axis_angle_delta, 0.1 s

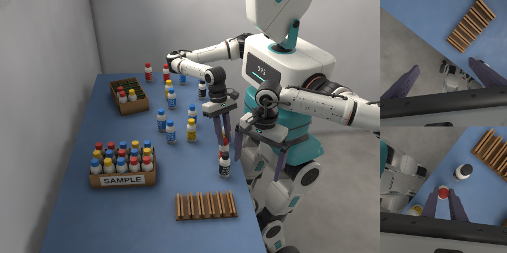R 312 39 110, -4 30 -95, 99 14 0, 26. L 361 300 214, 0 0 -100, 42 -91 0, 128. Base. Camera 872 880 919, -35 -72 -60, -90 44 0

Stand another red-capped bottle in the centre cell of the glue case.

right position: 0.1 -0.3 2.1; rotation: -0.03 0.23 -0.97 0.1; gripper: 0.0
base: 0.0 0.0 0.0
